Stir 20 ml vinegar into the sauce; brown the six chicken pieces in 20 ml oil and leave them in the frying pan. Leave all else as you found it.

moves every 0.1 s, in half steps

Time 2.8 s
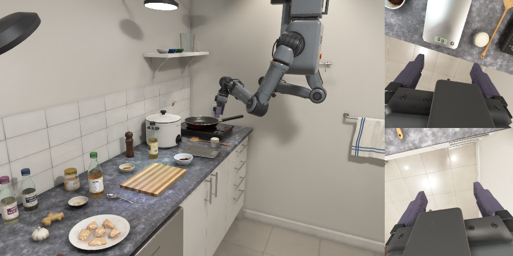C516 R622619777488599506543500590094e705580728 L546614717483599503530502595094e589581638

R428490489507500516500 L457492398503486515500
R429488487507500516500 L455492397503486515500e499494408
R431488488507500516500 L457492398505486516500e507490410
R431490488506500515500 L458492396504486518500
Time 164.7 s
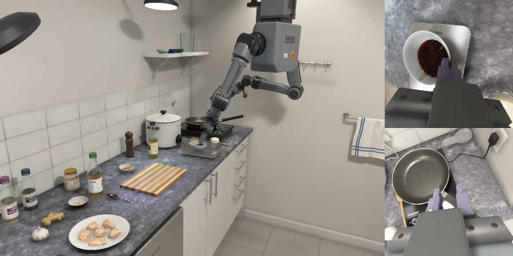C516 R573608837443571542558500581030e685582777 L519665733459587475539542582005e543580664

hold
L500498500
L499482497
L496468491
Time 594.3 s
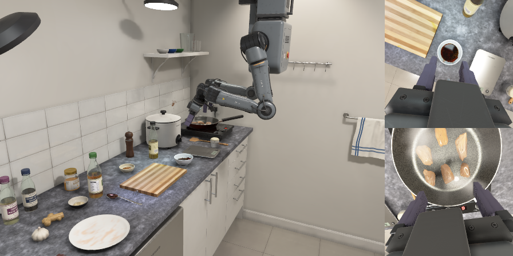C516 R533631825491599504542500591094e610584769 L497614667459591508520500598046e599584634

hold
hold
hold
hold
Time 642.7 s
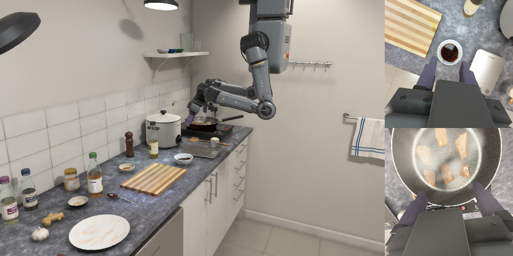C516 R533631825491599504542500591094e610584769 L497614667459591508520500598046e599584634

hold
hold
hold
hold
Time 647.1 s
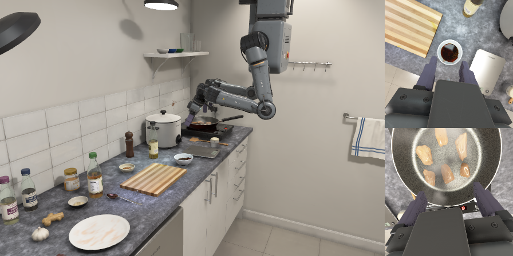C516 R533631825491599504542500591094e610584769 L497614667459591508520500598046e599584634

hold
hold
hold
hold
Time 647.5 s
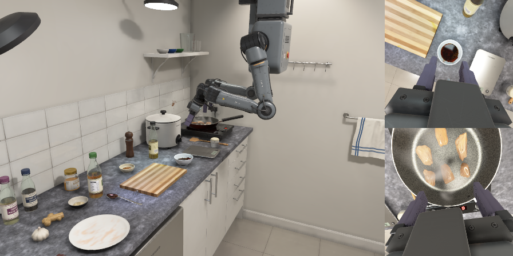C516 R533631825491599504542500591094e610584769 L497614667459591508520500598046e599584634

hold
hold
hold
hold
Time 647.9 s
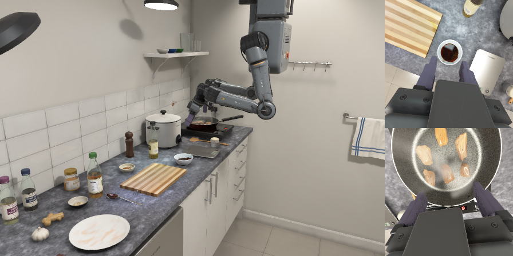C516 R533631825491599504542500591094e610584769 L497614667459591508520500598046e599584634

hold
hold
hold
hold
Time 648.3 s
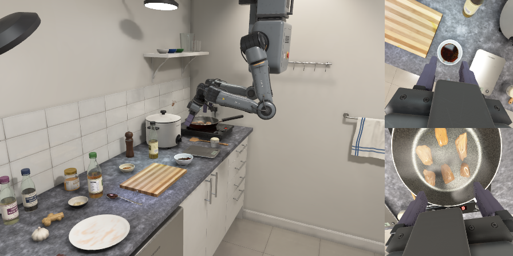C516 R533631825491599504542500591094e610584769 L497614667459591508520500598046e599584634

hold
hold
hold
hold
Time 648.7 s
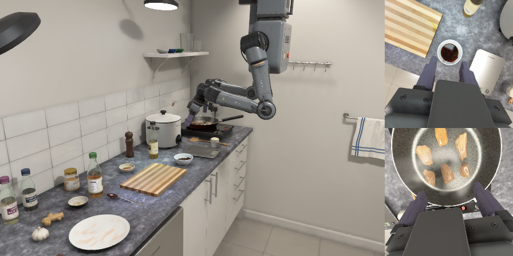C516 R533631825491599504542500591094e610584769 L497614667459591508520500598046e599584634

hold
hold
hold
hold
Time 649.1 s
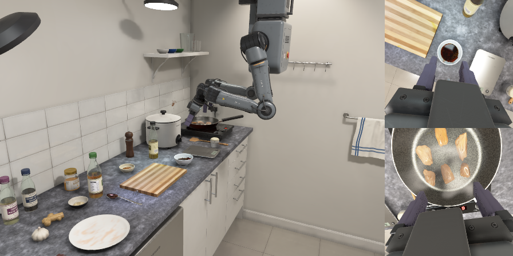C516 R533631825491599504542500591094e610584769 L497614667459591508520500598046e599584634

hold
hold
hold
hold
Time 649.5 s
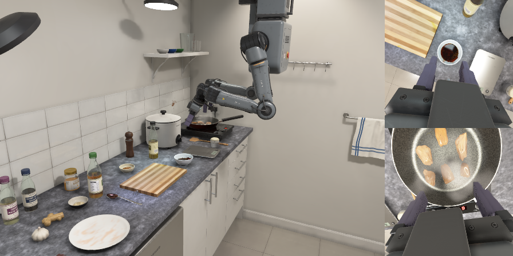C516 R533631825491599504542500591094e610584769 L497614667459591508520500598046e599584634

hold
hold
hold
hold
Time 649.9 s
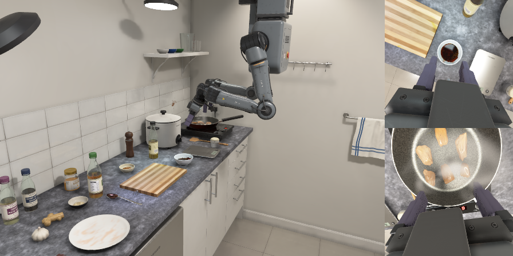C516 R533631825491599504542500591094e610584769 L497614667459591508520500598046e599584634

hold
hold
hold
hold
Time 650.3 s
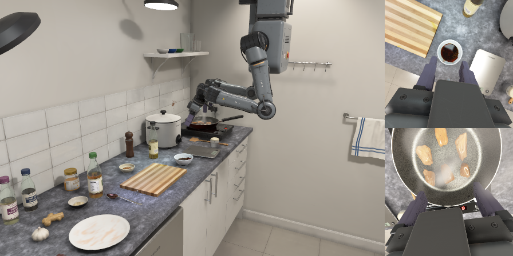C516 R533631825491599504542500591094e610584769 L497614667459591508520500598046e599584634

hold
hold
hold
hold
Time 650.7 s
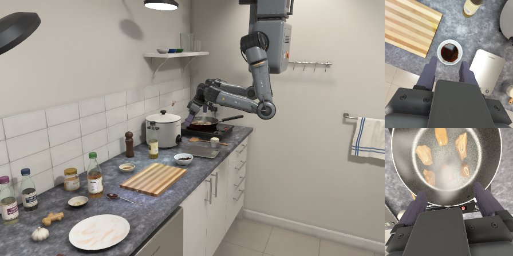C516 R533631825491599504542500591094e610584769 L497614667459591508520500598046e599584634

hold
hold
hold
hold
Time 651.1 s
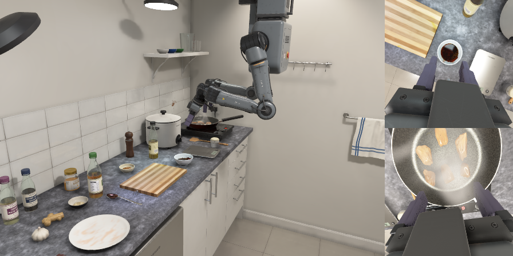C516 R533631825491599504542500591094e610584769 L497614667459591508520500598046e599584634

hold
hold
hold
hold
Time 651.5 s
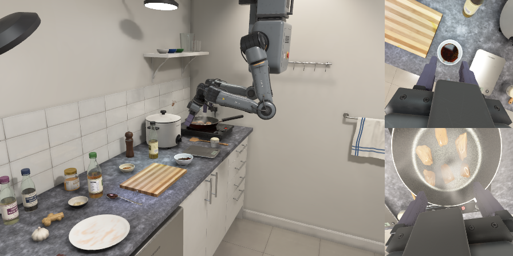C516 R533631825491599504542500591094e610584769 L497614667459591508520500598046e599584634

hold
hold
hold
hold
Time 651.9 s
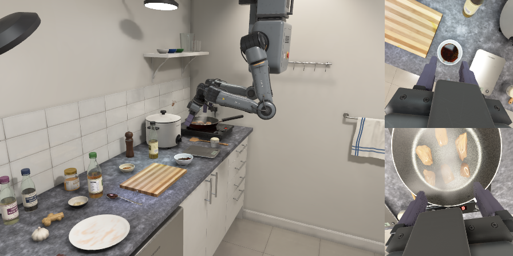C516 R533631825491599504542500591094e610584769 L497614667459591508520500598046e599584634

hold
hold
hold
hold
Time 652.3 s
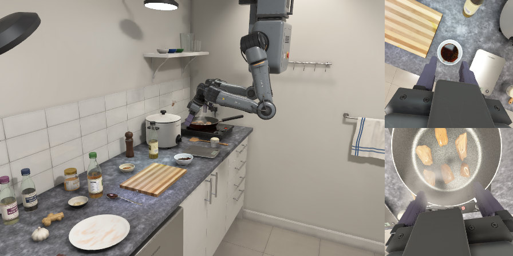C516 R533631825491599504542500591094e610584769 L497614667459591508520500598046e599584634

hold
hold
hold
hold
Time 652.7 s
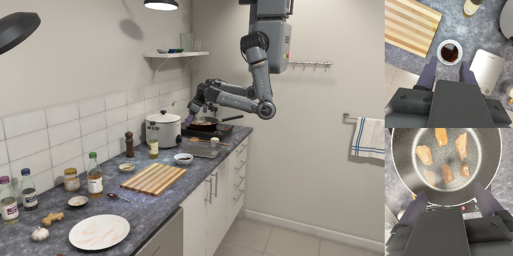C516 R533631825491599504542500591094e610584769 L497614667459591508520500598046e599584634

hold
hold
hold
hold
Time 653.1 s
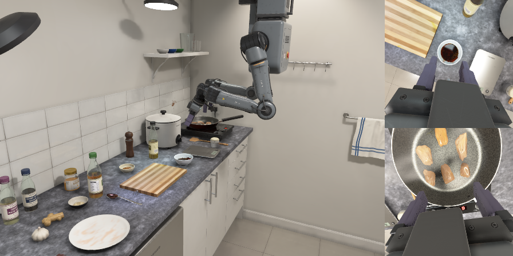C516 R533631825491599504542500591094e610584769 L497614667459591508520500598046e599584634

hold
hold
hold
hold
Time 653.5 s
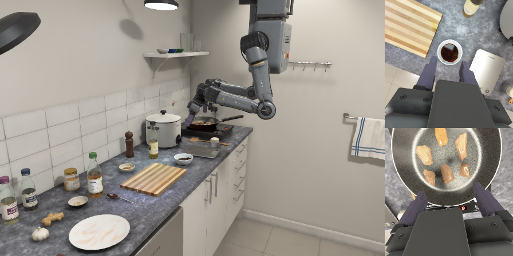C516 R533631825491599504542500591094e610584769 L497614667459591508520500598046e599584634

hold
hold
hold
hold
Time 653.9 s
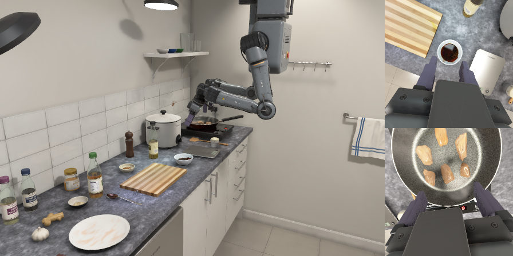C516 R533631825491599504542500591094e610584769 L497614667459591508520500598046e599584634

hold
hold
hold
hold
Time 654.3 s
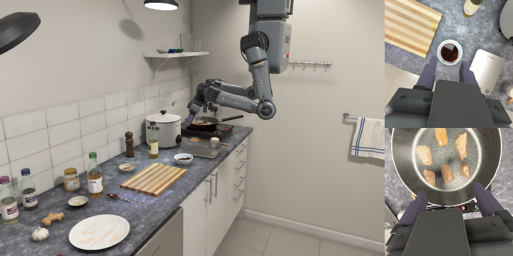C516 R533631825491599504542500591094e610584769 L497614667459591508520500598046e599584634

hold
hold
hold
hold
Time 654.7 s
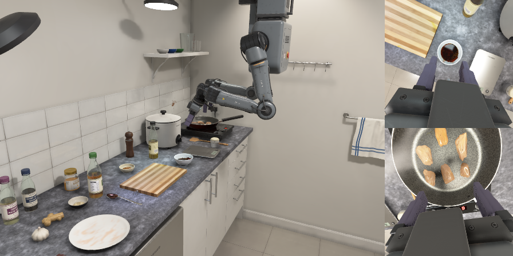C516 R533631825491599504542500591094e610584769 L497614667459591508520500598046e599584634

hold
hold
hold
hold
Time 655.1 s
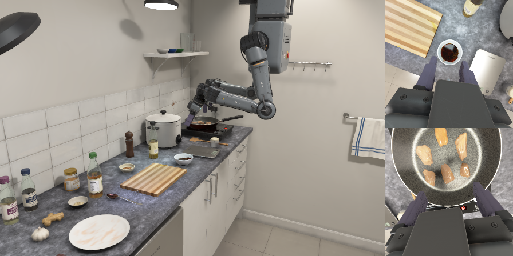C516 R533631825491599504542500591094e610584769 L497614667459591508520500598046e599584634

hold
hold
hold
hold
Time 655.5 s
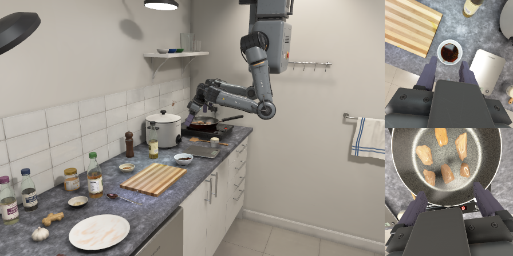C516 R533631825491599504542500591094e610584769 L497614667459591508520500598046e599584634

hold
hold
hold
hold
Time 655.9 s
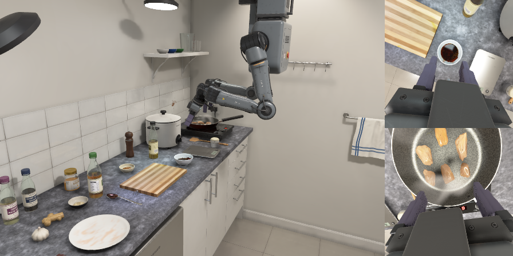C516 R533631825491599504542500591094e610584769 L497614667459591508520500598046e599584634

hold
hold
hold
hold
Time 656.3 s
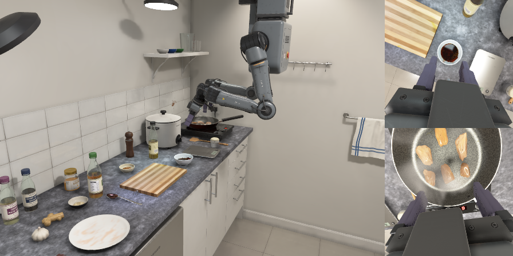C516 R533631825491599504542500591094e610584769 L497614667459591508520500598046e599584634

hold
hold
hold
hold
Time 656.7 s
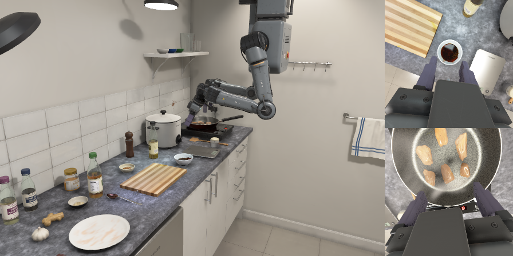C516 R533631825491599504542500591094e610584769 L497614667459591508520500598046e599584634

hold
hold
hold
hold
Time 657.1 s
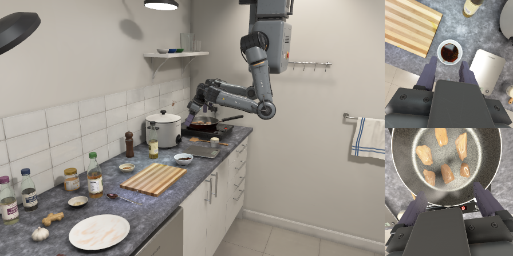C516 R533631825491599504542500591094e610584769 L497614667459591508520500598046e599584634

hold
hold
hold
hold
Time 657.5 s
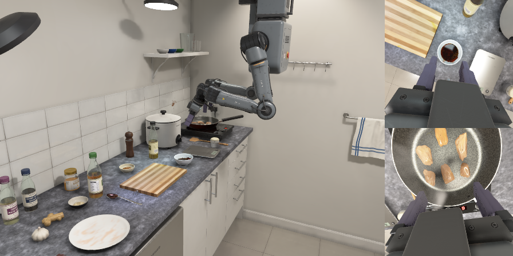C516 R533631825491599504542500591094e610584769 L497614667459591508520500598046e599584634

hold
hold
hold
hold
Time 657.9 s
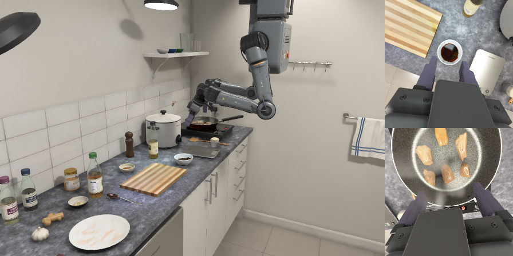C516 R533631825491599504542500591094e610584769 L497614667459591508520500598046e599584634

hold
hold
hold
hold
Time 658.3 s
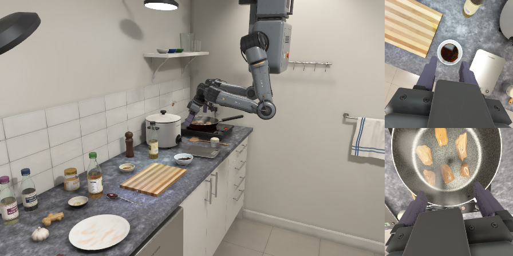C516 R533631825491599504542500591094e610584769 L497614667459591508520500598046e599584634

hold
hold
hold
hold
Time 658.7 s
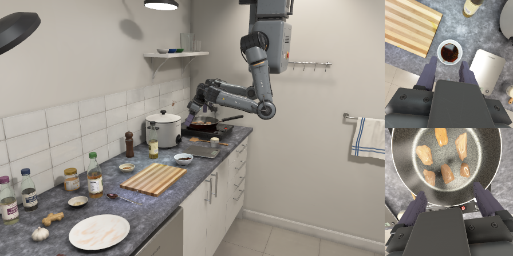C516 R533631825491599504542500591094e610584769 L497614667459591508520500598046e599584634

hold
hold
hold
hold
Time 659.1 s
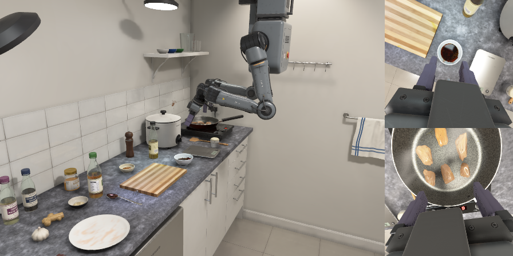C516 R533631825491599504542500591094e610584769 L497614667459591508520500598046e599584634

hold
hold
hold
hold
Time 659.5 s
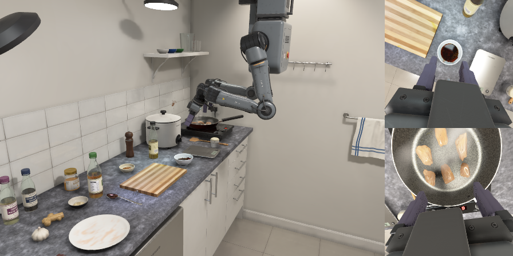C516 R533631825491599504542500591094e610584769 L497614667459591508520500598046e599584634

hold
hold
hold
hold
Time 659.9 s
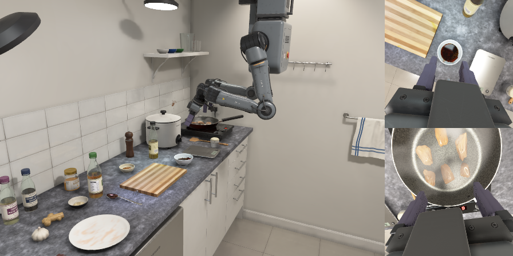C516 R533631825491599504542500591094e610584769 L497614667459591508520500598046e599584634

hold
hold
hold
hold
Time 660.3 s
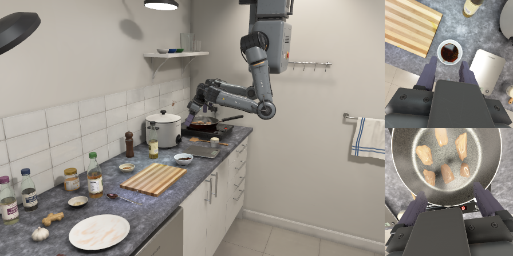C516 R533631825491599504542500591094e610584769 L497614667459591508520500598046e599584634

hold
hold
hold
hold
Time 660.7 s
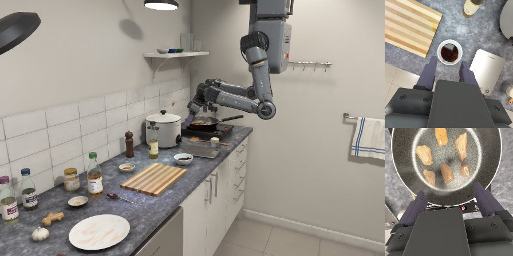C516 R533631825491599504542500591094e610584769 L497614667459591508520500598046e599584634

hold
hold
hold
hold
